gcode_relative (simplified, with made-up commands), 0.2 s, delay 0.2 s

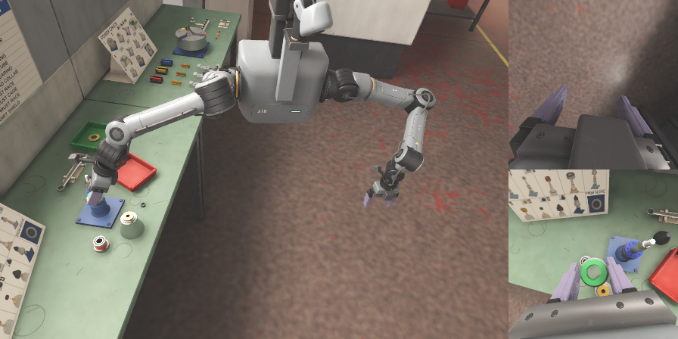R 405 -656 1143, 8 -47 -88, -98 -17 1, 50. L 298 444 917, 0 0 -100, 0 -100 0, 94. Base. Camera 1147 -259 2043, -68 12 -72, 9 99 8

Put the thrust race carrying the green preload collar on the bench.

T1 G91 G1 X23.6 Y12.1 Z-34.5 A-0.2 B-0.5 C2.6 S39.6
